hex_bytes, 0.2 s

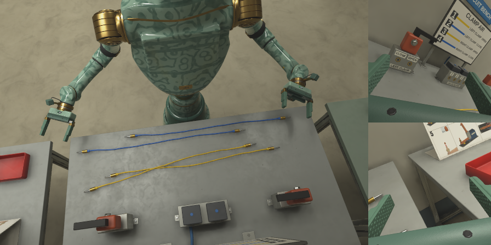R -634 971 381, -26 16 -95, -96 2 26, 110. L 429 905 453, -24 -11 -96, -91 -31 26, 110. Base. Camera 1083, -4 91 41, 100 5 0

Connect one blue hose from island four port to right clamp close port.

7DC7A382872F8218800008228188928AB90867A000800800800
